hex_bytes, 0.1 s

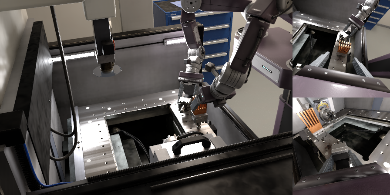R 140 746 1161, -27 62 -74, -94 0 35, 53. L 188 618 940, -16 78 61, 97 0 25, 90. Camera 1728, -3 52 85, 100 6 0

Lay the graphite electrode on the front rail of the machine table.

7FA7F880B7FA7F38014647FC8087FF8008008002EB
